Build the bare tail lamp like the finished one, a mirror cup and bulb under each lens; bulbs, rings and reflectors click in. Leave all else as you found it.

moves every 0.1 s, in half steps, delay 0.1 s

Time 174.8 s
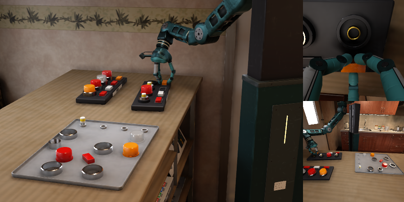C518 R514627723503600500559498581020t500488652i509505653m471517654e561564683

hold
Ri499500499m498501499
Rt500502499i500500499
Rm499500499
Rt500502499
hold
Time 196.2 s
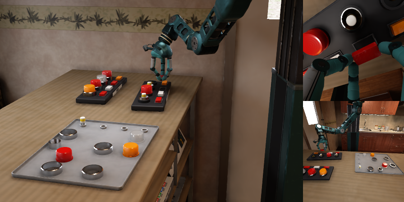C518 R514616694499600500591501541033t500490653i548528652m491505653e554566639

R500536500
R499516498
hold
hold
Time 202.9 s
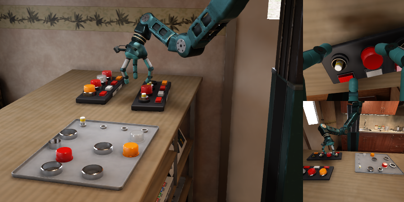C518 R485611670500600501578500563082t500451653i543525653m457525652e539567631

R446504401498480501500
R454506401500480500500
R459506398500480500500
R464506395500480500500
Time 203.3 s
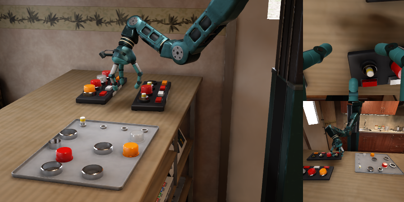C518 R474612649500600501567500574082t500451653i543525653m457525652e534571621

R468504394498478501500
R474506392498478501500
R479506392500478500500
R486506392500478500500
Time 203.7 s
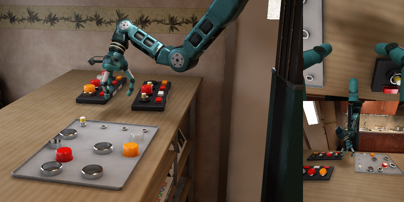C518 R468613626500600501555500584082t500451653i543525653m457525652e532575610

R492506390497478499500
R496506390497480499500
R502506391500478500500
R508504389500478500500
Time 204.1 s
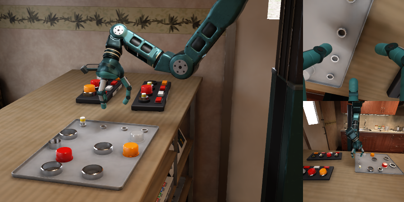C518 R466614603500600500541500591082t500451653i543525653m457525652e532578599

R514506390498478501500
R521506390498478501500
R527506393499476498500
R532504397499476498500
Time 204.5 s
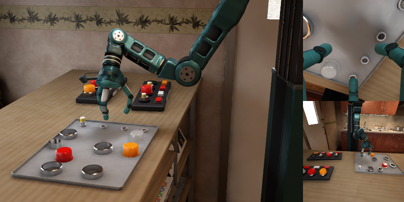C518 R470615579499600501525499597082t500451653i543525653m457525652e535582589

R538506398498476501500
R545508398498476501500
R550508402499476498500
R550514412499478498500
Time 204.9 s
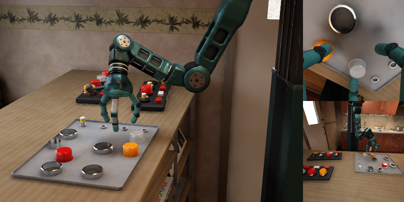C518 R478616557499600501508499600082t500451653i543525653m457525652e540585580

R546524429500480500500
R534528451498486501500
R520526472497492499500
R508520490
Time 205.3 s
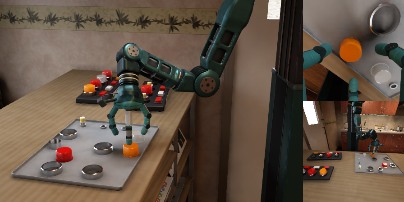C518 R487621544499600500495500600082t500451653i543525653m457525652e546587575

hold
R500502500500500500500
hold
hold
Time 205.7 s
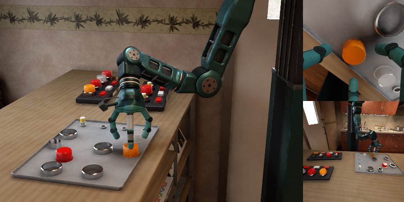C518 R487623543500600500494500600082t500451653i543525653m457525652e547587575

R498510501t500505500i496497500m504498500
R498522501
R499528503t500505500m504498500
R498528501t500505500i495497500m504498500
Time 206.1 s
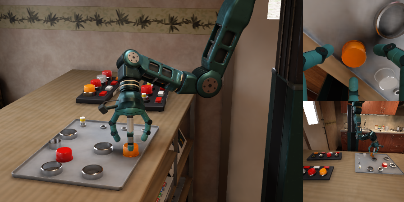C518 R487626543500600500494500600075t500455653i540523653m460523652e547588575

R500524500t500505500i495497500m504497500
R500516500t500506500i495497500m504497500
R500510500t500506500i495497500m504497500
Rt500506500i495497500m504497500
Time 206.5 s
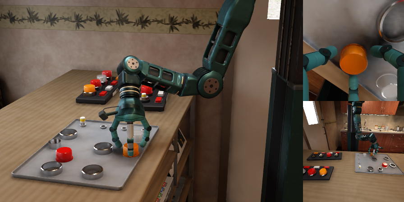C518 R487630543500600500494500600064t500461653i535520653m464521653e549588576

Rt500506500i495497500m504497500
R500500500t500506500i495497500m504497500
Rt500506500i495497500m504497500
Rt500506500i495497500m504497500
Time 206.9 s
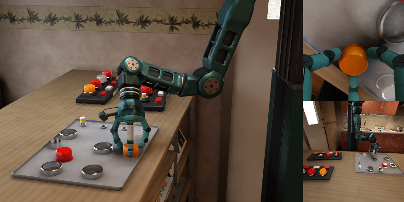C518 R487631543500600500494500600050t500468653i529517653m469518653e549588576

Rt500506500i495497500m504497500
Rt500503500i498499500m505497500
Rt500504498i494497497m505497498
R500496500t500508496i489494495m510494496
R500490500t500512495i484491493m514492494
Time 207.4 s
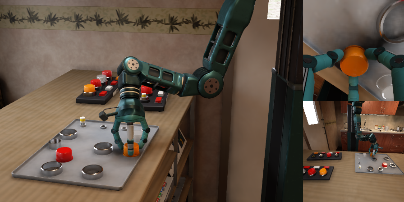C518 R487631543500600500494500600044t500472653i526515653m472516653e549588576

R500480500i486492494
R501472502
R501462512500506500500
R501454526500512500500
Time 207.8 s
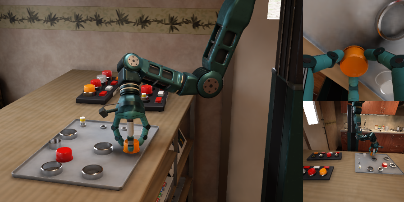C518 R487627543500600500494500600042t500473652i525514652m472516652e548588575

R501450545500518500500
R504450560500526500500
R505466573501532497500
R505482580501536497500
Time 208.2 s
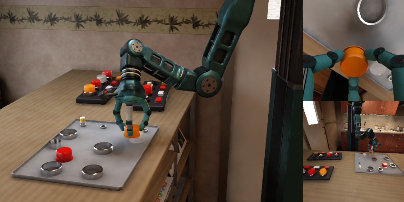C518 R487617552499600500507500600042t500473652i525514652m472516652e548588578

R504492582500538500500
R504494579501538502500
R504494579502536499500
R506494578502536499500
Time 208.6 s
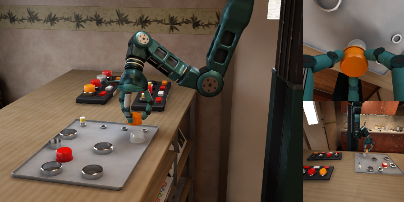C518 R488614569500600499534501594042t500473652i525514652m472516652e552589583

R503494577502538499500
R503496577500538500500
R505494576500536500500
R505494576503536501500
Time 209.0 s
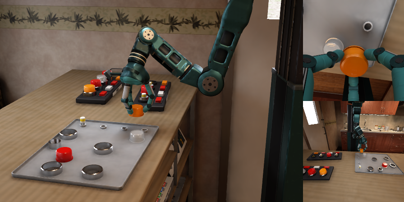C518 R489613586500600499558501581042t500473652i525514652m472516652e554590587

R505494576503538501500
R504494579502538499500
R504494579502538499500
R504494579500536500500
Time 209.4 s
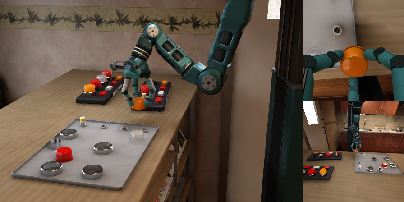C518 R491612602500600500578500562042t500473652i525514652m472516652e555590591

R504494582501536502500
R505494583502536499500
R506494585502538499500
R504494586501538502500
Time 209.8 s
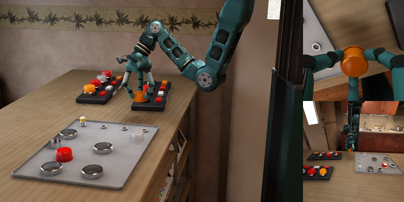C518 R492610619500600499592500539042t500473652i525514652m472516652e554589596

R504494586501536502500
R505494590502536499500
R505496595502538499500
R505500595502538499500
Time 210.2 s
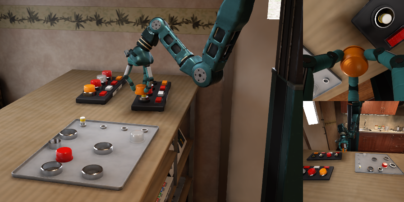C518 R492609638500600499599500513042t500473652i525514652m472516652e552586603

R505512583500532500500
R505522569501524502500
R504526545503516501500
R501522523503508501500
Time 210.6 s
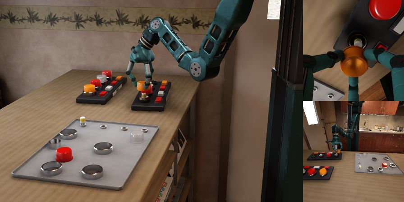C518 R494612656500600499599500489042t500473652i525514652m472516652e550584611

hold
R500504500
hold
Ri486493495m514492494
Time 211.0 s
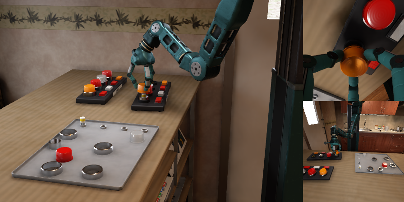C518 R494615659500600500599500485042t500473652i525514652m472516652e551584611

R501502497501500502500
R504514495508502509500
R509524492516502516500
R511528491514500514500
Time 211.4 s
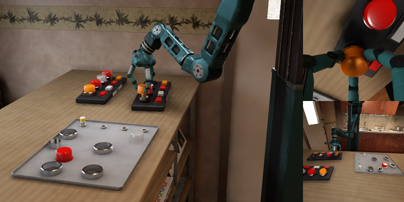C518 R494617659495600504599505485042t500473652i525514652m473516652e553585609

R506522494509500511500
R498514501506500506500
R494508506501500502500
R494508506495500496500
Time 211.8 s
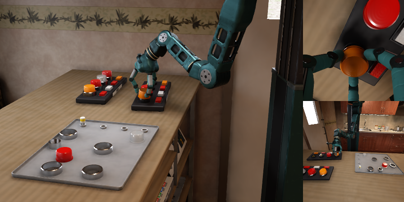C518 R495620658489599511598513485042t500473652i525514652m472516652e559588602

R496506505492500491500
R497506502489500488500
R498506501489500488500
R498504501491500489500
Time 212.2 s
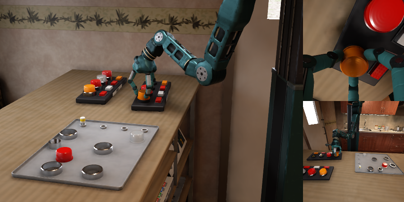C518 R494622659495600504599505485042t500473652i525514652m472516652e556587606

R498502501492500491500
R500502500494500494500
hold
hold
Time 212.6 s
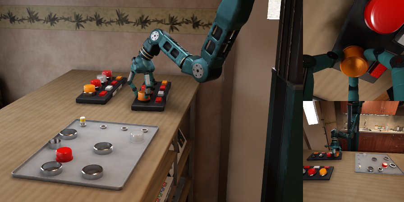C518 R494623659501600499599499484042t500473652i525514652m473516652e552585609

hold
R500500500
hold
Rt500508497i489495496m511494496
Rt500503499i496498499m504498499
Rt500499500i501500500m499500500
Rt500499500i501501500
R500498500t500498500i502501500m499501500
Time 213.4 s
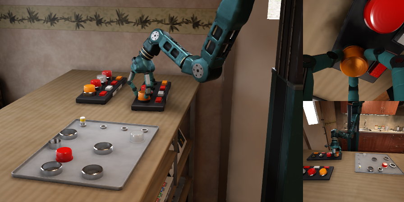C518 R494623659500600499599499484044t500472652i526515652m471516652e552585609

Rt500498500i502501500m498501500
R500496500t500492500i505503500m495503500
R500492500t500488500i509505500m490506500
R500484500t500484500i513508500m487508500
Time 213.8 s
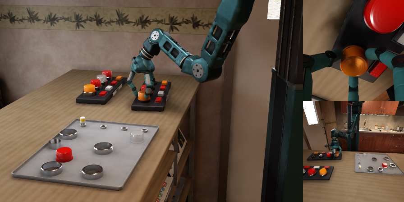C518 R494622659501600499599499484050t500469652i528516653m469518652e552585609

R500472500t500486500i512507500m489506500
R499460496m494503500
R498454472500496500500t500496500m499501500
R497456445500492500500
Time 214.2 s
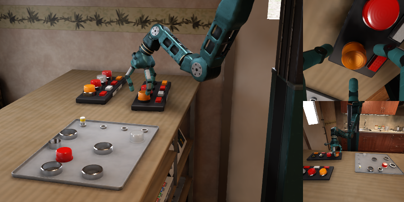C518 R494617659500600499599500484081t500452652i541524653m457525652e551584610

R498470415500486500500
R497484394500482500500
R497496384499478498500
R496504382499478498500
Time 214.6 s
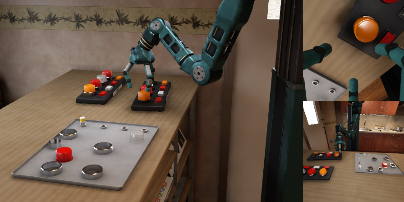C518 R493610642500600500600500494082t500451652i543525653m457525652e553587603

R496510385500476500500
R496512385498474501500
R497512387498472501500
R496510385498470501500
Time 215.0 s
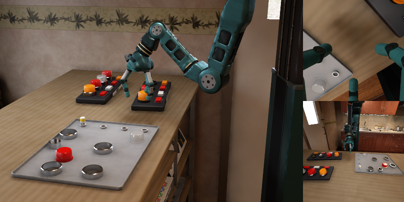C518 R493611618500600500599500512082t500451652i543525653m457525652e558590592

R496510385499468498500
R494512386499468498500
R494514386498468501500
R495516388498468501500
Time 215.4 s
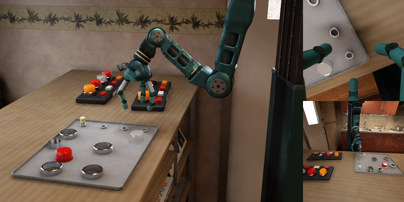C518 R492614593501600501594499534082t500451652i543525653m457525652e562591585

R498522403498472501500
R498530425498478501500
R498532453498486501500
R499526477
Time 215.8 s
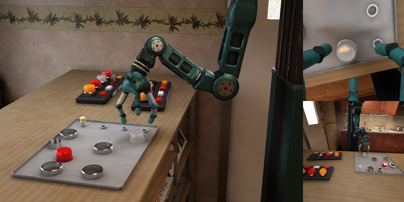C518 R491618573500600501585499552082t500451652i543525653m457525652e564592582

R500514493497498499500
hold
R498500501
hold
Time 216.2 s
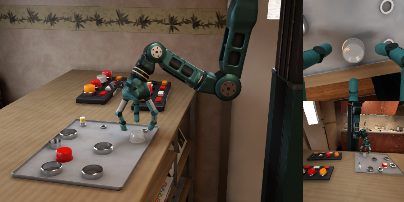C518 R491622570500600500584500555082t500451652i543525653m457525652e565592582

hold
hold
R500512500t500505500i496497500m504498500
R500526500
R500532500t500505500m504498500
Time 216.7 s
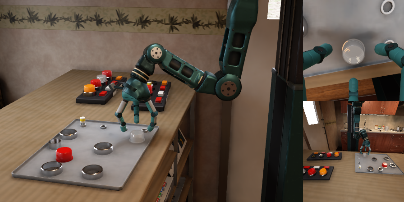C518 R491624570500600500584500555079t500453653i541524653m458524652e566592582

R500532500t500505500i496497500m504498500
R500526500t500505500i496497500m504498500
R500520500t500505500i495497500m504498500
R500512500t500505500i495497500m504497500
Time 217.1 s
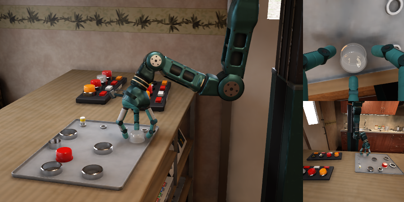C518 R491630570500600500584500555067t500459653i536521653m463522652e568592582

Rt500505500i495497500m504497500
Rt500505500i495497500m504497500
R500500500t500505500i495497500m504497500
Rt500505500i495497500m504497500
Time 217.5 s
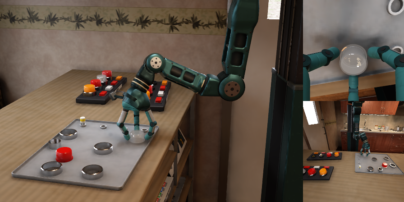C518 R491631570500600500584500555055t500465653i531518653m467519653e569592582

Rt500505500i495497500m504497500
Rt500505500i495497500m504497500
Rt500505500i495497500m504497500
Rt500500499i500500499m504497500
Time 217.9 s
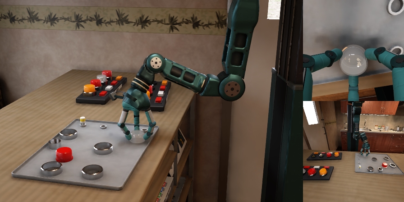C518 R491631570500600500584500555045t500470653i526515653m472516653e569592582

R500496500t500503499i495497498m504498499
R500490500t500508497i490494496m508495497
R498480501t500513496i485491494m513493494
R499472503i485491494m514492494
